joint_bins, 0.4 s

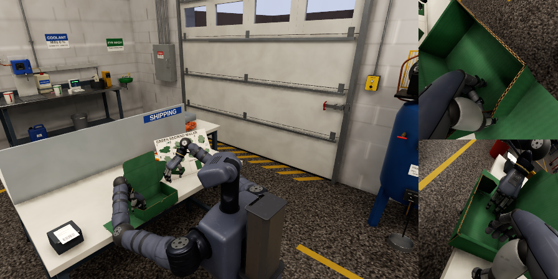R joints 80 26 -43 60 90 -100 -53, 623 -171 936, 0 0 -100, 7 100 0, 60, tips 15 9 124, 21 84 125, 4 84 125, -13 85 121, -27 86 109. L joints 76 14 -54 53 78 -90 -61, 655 94 826, 10 21 -97, 3 98 21, 25, tips 14 -37 125, 19 -105 124, 5 -47 105, -13 -107 121, -29 -105 102. Torso joints 527. Base. Camera -471 621 1739, 65 -65 -38, -71 -70 -2

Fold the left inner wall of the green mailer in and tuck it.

127 127 127 131 122 136 141 159 128 128 128 128 128 128 128 128 128 128 128 128 128 128 128 129 128 130 127 127 126 128 26 126 148 136 127 129 128 127 125 130 128 128 128 128 128 128 128 128 128 128
